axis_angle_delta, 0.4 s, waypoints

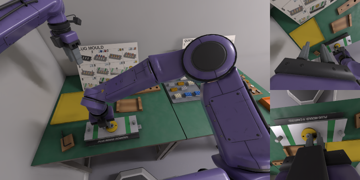R 374 86 88, 0 0 -100, -8 100 0, 16. L 599 180 321, 0 0 -100, -65 -76 0, 38. Base. Camera 128 -13 596, 66 -11 -74, -17 -99 0

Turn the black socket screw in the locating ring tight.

right position: 0.0 0.1 0.0; rotation: 0.00 0.00 1.00 58.1
left position: 0.0 0.0 0.0
base: 0.0 0.0 0.0
